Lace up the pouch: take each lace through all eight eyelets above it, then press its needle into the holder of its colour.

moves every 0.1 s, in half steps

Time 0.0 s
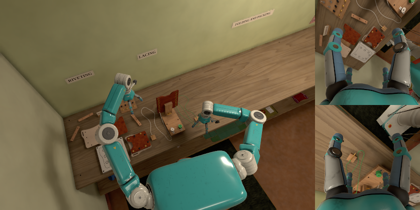C557 R566817411500600499404500474126t500427623i572500623m500572623r428500623e636769390 L447748416501600500596499526126t500573623i573500623m500427623r427500623e432709346

R501502498 L501502498
Li502500499r498500499
Li508500496r492500496
Li514500492r486500492
Li520500488r481500488
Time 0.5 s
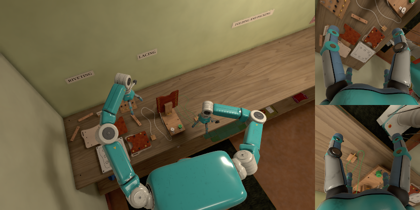C557 R566818411500600499404500474126t500427623i572500623m500572623r428500623e636769390 L447748416501600500596499526126t500573623i582500618m500427623r418500618e432709346

Li515500491r484500490
Li511500492r489500492
hold
hold
hold
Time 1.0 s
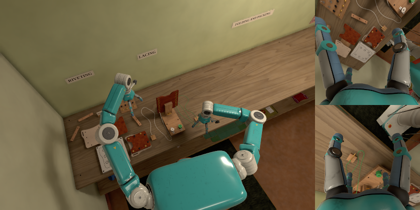C557 R566818411500600499404500474126t500427623i572500623m500572623r428500623e636769390 L447748416501600500597499526126t500573623i596500609m500427623r404500609e432709346

Ri502500499r498500499 Lr499500499
Ri509500496r491500496
Ri512500494r488500494
Ri519500488r481500488
Ri515500490r485500490
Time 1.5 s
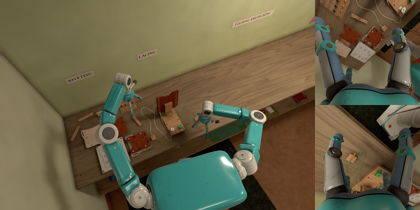C557 R566818411500600499404500474126t500427623i584500618m500572623r416500618e636769390 L447748416501600500597499526126t500573623i596500609m500427623r404500608e432709346

Ri511500492r489500492
Ri507500495r493500495
hold
hold
R500500500
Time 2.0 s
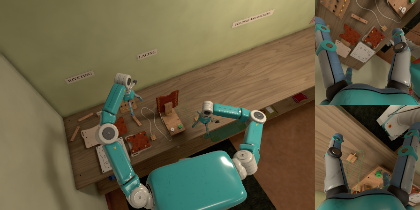C557 R566818411500600499404500474126t500427623i595500609m500572623r405500609e636769390 L447748416501600500597499526126t500573623i596500609m500427623r404500608e432709346

R496498505504498502500
R492496514510498507500
R488492523516496509500
R481486533521494511500 L502500496
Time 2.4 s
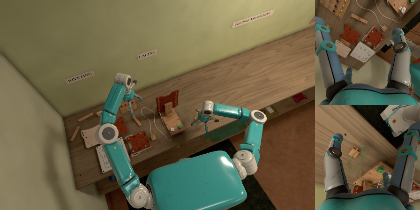C557 R564816416495600508404498471126t500427623i595500610m500572623r405500610e636769390 L448748416501600500596499526126t500573623i596500609m500427623r404500608e432709346

R475478544529490515500
R471470553534488517500
R467460560540486519500
R462446567548482521500e506482501
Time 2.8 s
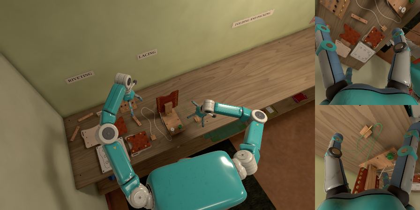C557 R557808429480592533408494461126t500427623i595500610m500572623r405500610e636768391 L448748416501600500597499526126t500573623i596500609m500427623r404500608e432709346

R457430569555478519500e508476501
R455412568561474520500
R454396561566470518500
R454378552574466515500
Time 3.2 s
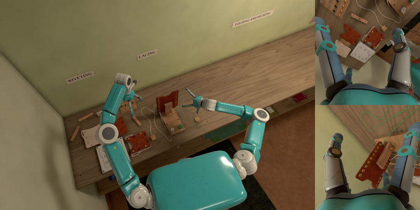C557 R547790443461569561417502444126t500427623i595500610m500572623r405500610e637764391 L448748416501600500596499526126t500573623i596500609m500427623r404500608e432709346

R453362538580464513500
R453348519585462511500
R453342497587460509500e510474498
R456350476580460511500e510472498
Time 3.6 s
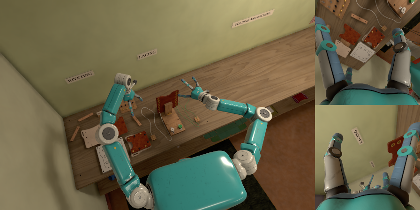C557 R535752448433514573436540434126t500427623i595500610m500572623r405500610e639760390 L448748416501600500596499526126t500573623i596500609m500427623r404500608e432709346

R458366460566460513500e505474498
R462382447557458514500e500474500
R466396433554454512500e503472499 L499502497
R472416423550452504500
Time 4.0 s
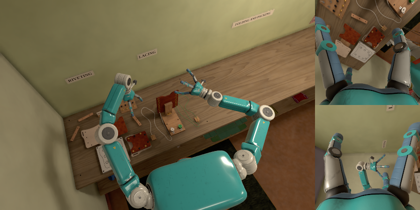C557 R526726435413480546453563438126t500427623i595500610m500572623r405500610e640754390 L447748416501600500597499526126t500573623i596500609m500427623r404500608e432709346

R478430414550452495500
R483452408550452489500
R490472406548454484500e506474496
R499494412544456478500e504474495
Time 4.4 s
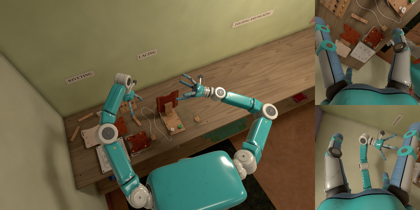C557 R523717415402480505480587455126t500427623i595500610m500572623r405500610e641748389 L447748416501600500596499526126t500573623i596500609m500427623r404500608e432709346

R506514420543460471500e504476495
R513526429541462465500e504476495
R521540442539466460500e505472493
R530548456536472457500e505476493
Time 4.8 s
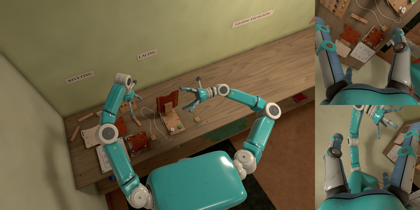C557 R526724400403509476514597482126t500427623i595500610m500572623r405500610e642742388 L447748416501600500596499526126t500573623i596500609m500427623r404500608e432709346

R536552468532476455500e505478493
R544552480530482456500e503476493
R548550490528486455500e503476493
R550548500524490454500e502480494
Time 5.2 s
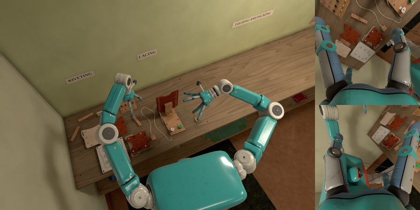C557 R536735397416546471546588507126t500427623i595500610m500572623r405500610e644738386 L447748416501600500597499526126t500573623i596500609m500427623r404500608e432709346

R554542506521494457500e502482494
R554536510519496460500e502484494
R554530512518498464500e502486494
R551524513515500465500e502486494
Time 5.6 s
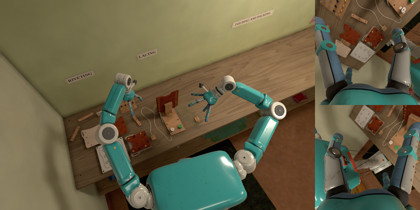C557 R547743400432569477567572519126t500427623i595500610m500572623r405500610e644735385 L448748416501600500597499526126t500573623i596500609m500427623r404500608e432709346

R546518514513502471500e500484496
R540514513511504474500e502490496
R535510511509504480500e499490497
R527508507505502483500e501494498
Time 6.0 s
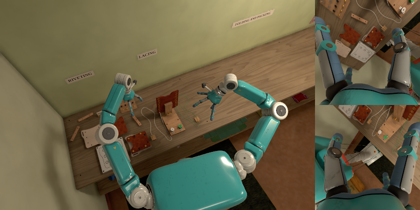C557 R557746403447583484580556523126t500427623i595500610m500572623r405500610e645732384 L448748416501600500597499526126t500573623i596500609m500427623r404500608e432709346

R520506504504502486500e497496501
R511502500
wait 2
R501502498
hold
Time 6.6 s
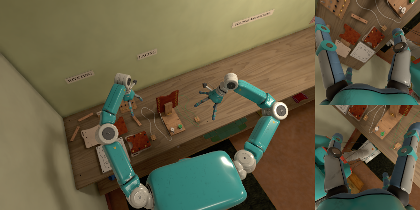C557 R560747404452586486583550523126t500427623i595500610m500572623r405500610e645732384 L447748416501600500596499526126t500573623i596500609m500427623r404500608e432709346

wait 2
R502502496
R501502494
hold
R501502498
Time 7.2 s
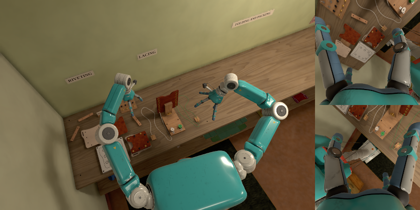C557 R560747404452586486583550523126t500427623i595500610m500572623r405500610e645732384 L447748416501600500596499526126t500573623i596500609m500427623r404500608e432709346

R501502498
hold
Rt500507500m500494500 L501502492501500498500t500493500m500507500
R501504498t500512500m500488500 L504504480502500494500t500488500m500512500
R501508498501500498500t500512500m500489500 L509506460504500486500t500488500m500511500
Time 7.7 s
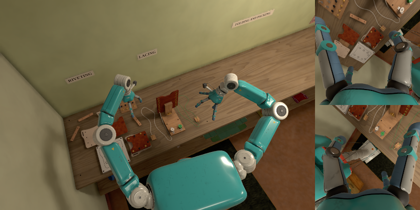C557 R560747404452586486583550523114t500436624i595500610m500564624r405500610e645732384 L448748413504600501596496526114t500564624i596500609m500436624r404500608e430709344

R500512496t500509499m500490499 L515510435506500476500t500491500m500511500
R500514496t500506500m500490500 L522514409508500466500t500494500m500511500
R501518498502500501500t500505500m500489500 L526516389510500461500t500495500m500511500
R501520498t500505500m500488500 L529516384511500459500t500495500m500511500e411514389
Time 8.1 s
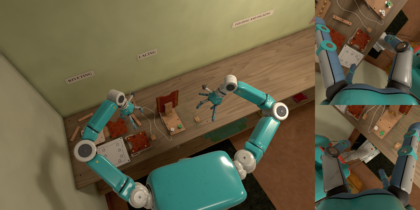C557 R560751404452587487584550523094t500445623i595500610m500552623r405500610e646733383 L454751393528596508592471525093t500555624i596500609m500449623r404500608e410709327

R502518496t500506500m500489499 L527514392508500462500t500494500m500510500
R501514498t500507500m500489496 L523512412505500467500t500493500m500504500
R500510500t500508500m500488492 L515510441505500478500t500492500m500504500
R500508500t500508500m500486489 L508506466504500486500t500492500
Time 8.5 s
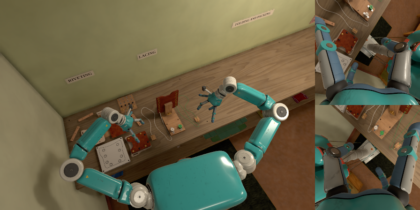C557 R560753404452587487584550523074t500452623i595500610m500539620r405500610e647734383 L458753378546588513585452523080t500548624i596500609m500455624r404500608e398714308

Rt500508498m500488492 L505504485t500499500m500510499r501500501
Rt500508494m500489495 Lt500503500m500502500r500500501
Rt500510491m500490498 Lt500499499m500502499
Rt500511490m500488499 Lt500488498i499500501m500512497r503500503
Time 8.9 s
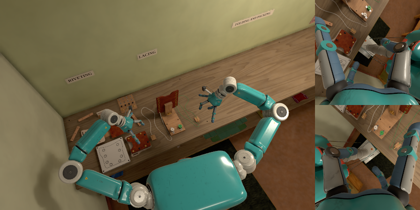C557 R560753404452587487584550523045t500465616i595500610m500524611r405500610e647734383 L459753376548587514584450523072t500545623i596500609m500460623r404500609e397714306

Rt500511493m500492499 Lt500496500i500500499m500498500r501500500
Rt500508497m500495500 Lr499500499
Rt500506499m500496500 L501502498
Rt500505500 Li503500497r497500497
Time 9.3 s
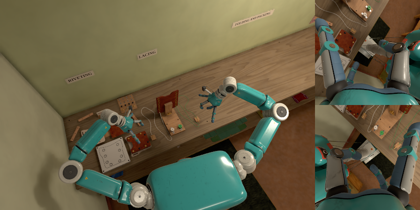C557 R560753404452587487584550523029t500474612i595500610m500517611r405500610e647734383 L459753376548587514584450523069t500542623i593500611m500459623r406500611e397714306

Rt500505500 Li503500497m500498500r497500497
Rt500507500
L501502498r498500498
Rt500505500
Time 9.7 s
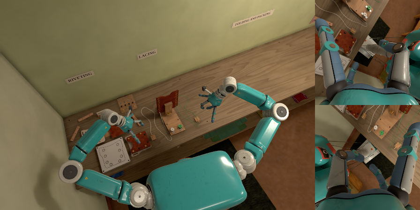C557 R560753404452587487584550523020t500482611i595500610m500515611r405500610e647734383 L459753376548587514584450523071t500542623i593500611m500458623r406500611e397714306

Rt500500499m500498499
Rt500501500m500499500 Lr498500498 B500500496
Rt500502498i501500499m500497498r499500499 B500500486
Rt500505497i499500501m500493496r501500501 B500500472
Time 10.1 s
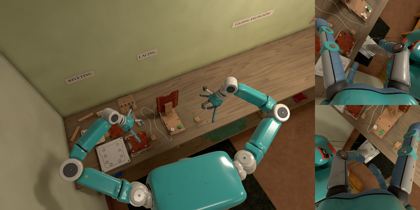C557 R561753404452587488584550522017t500483611i595500610m500514611r405500610e648734382 L459753377548587513584450522071t500542623i593500611m500458623r407500612e397714308

R504500495t500501500i501500499m500499500r499500499 L503502497r498500498 B500499461
Rt500500502i502500498m500503502r498500498 B500498451
Rt500499502 B500497443
R499504502500502500500 Lr496500496 B500495435
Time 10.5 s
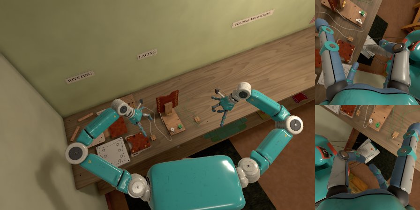C557 R577753397450587496586550508016t500485611i594500610m500514611r406500610e657734364 L472753388550587505586450508071t500542623i593500611m500458623r408500612e399714327

R501502498 L502502501 B500494430
R503502499i503500497r497500497 B500491428
B500489426
B501487425
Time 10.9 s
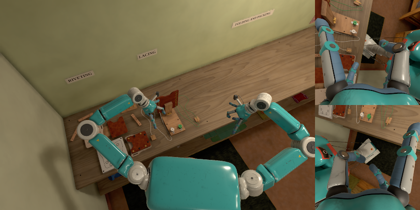C557 R596753385451587507586550488016t500485611i595500610m500515611r405500610e667734336 L492753399550587494586450489071t500542623i593500611m500458623r408500612e407714355

B502484425
Rr498500498 B503482430
B503480439
Rr497500497 B503478449
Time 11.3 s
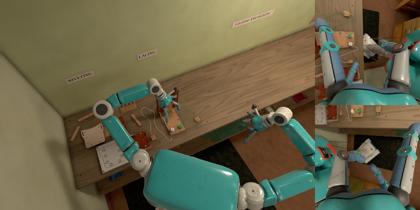C557 R612753370453587518581550470016t500485611i595500610m500515611r406500610e671734306 L514753406547587483581450470071t500542623i593500611m500458623r408500612e421714382

Rr497500497 B502476457
B502474468
Rr498500498 B501473474
L499500497 B501472486
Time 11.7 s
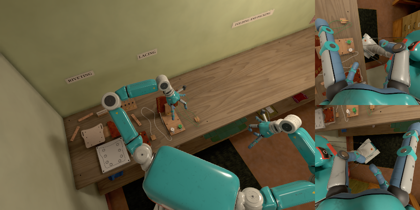C557 R618753364455587522578550463016t500485611i595500610m500515611r406500610e670734292 L523753409545587479579450463071t500542623i593500611m500458623r408500612e430714395

B503471492
R496500498 B513471497
R500502500500498500500 L501502498 B527470509
B540471517
